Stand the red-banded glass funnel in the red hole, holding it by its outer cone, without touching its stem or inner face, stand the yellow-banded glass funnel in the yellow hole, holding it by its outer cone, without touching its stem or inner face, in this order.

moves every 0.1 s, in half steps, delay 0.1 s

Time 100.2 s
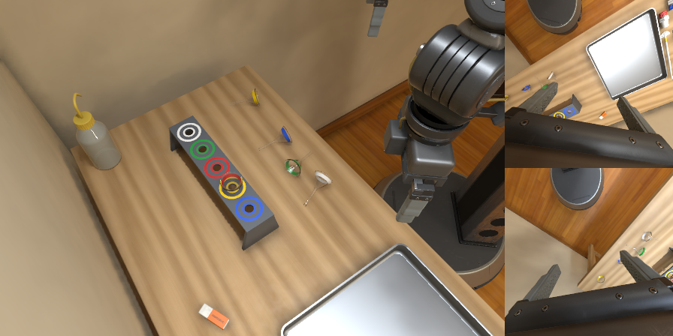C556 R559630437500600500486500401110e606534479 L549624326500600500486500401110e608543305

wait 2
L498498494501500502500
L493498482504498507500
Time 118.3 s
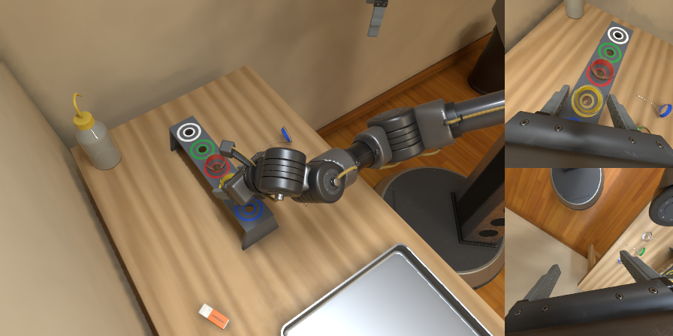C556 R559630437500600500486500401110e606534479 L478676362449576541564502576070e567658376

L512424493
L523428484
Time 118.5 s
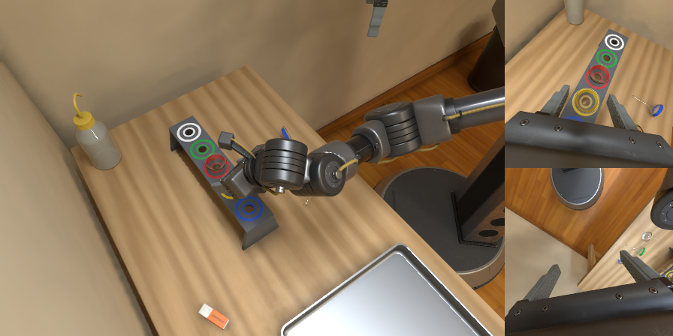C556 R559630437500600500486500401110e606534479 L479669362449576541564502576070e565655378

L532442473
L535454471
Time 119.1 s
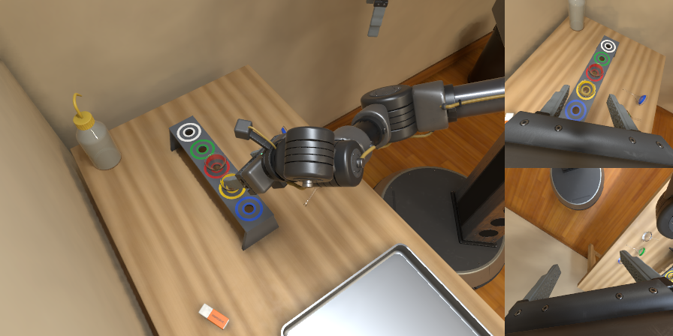C556 R559630437500600500486500401110e606534479 L487655355449575541564502577070e562647381

hold
L500500500
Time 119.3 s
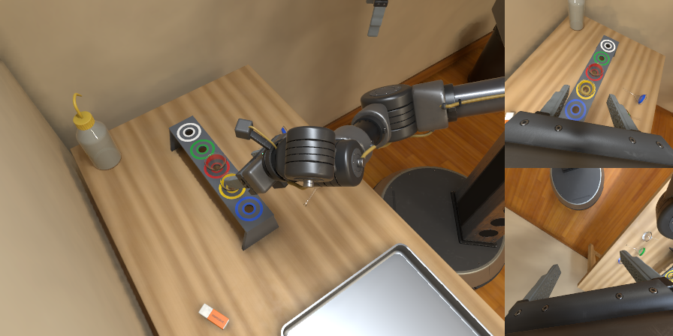C556 R559630437500600500486500401110e606534479 L487655355449576541564502576070e562646381

hold
hold
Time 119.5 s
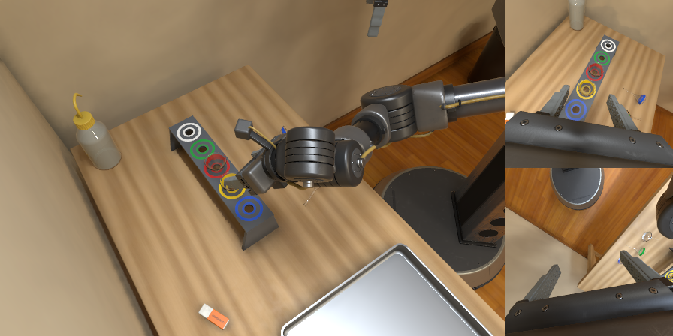C556 R559630437500600500486500401110e606534479 L487655355449576541564502576070e562646381

hold
hold
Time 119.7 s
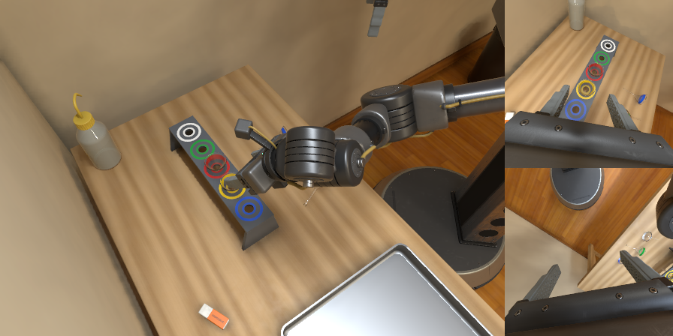C556 R559630437500600500486500401110e606534479 L487655355449576541564502576070e562646381

hold
hold
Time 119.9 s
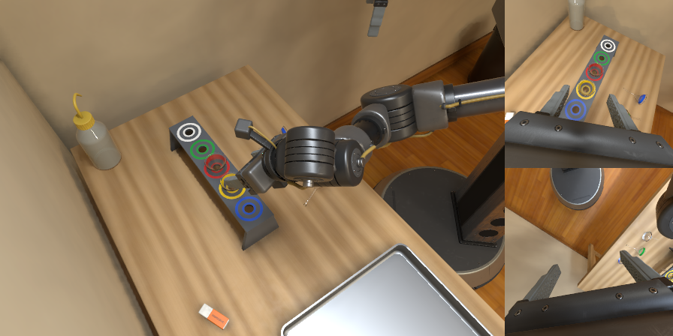C556 R559630437500600500486500401110e606534479 L487655355449576541564502576070e562646381

hold
hold
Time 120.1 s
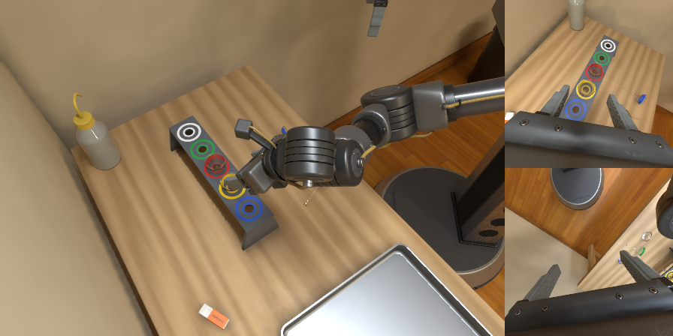C556 R559630437500600500486500401110e606534479 L487655355449576541564502576070e562647381

done
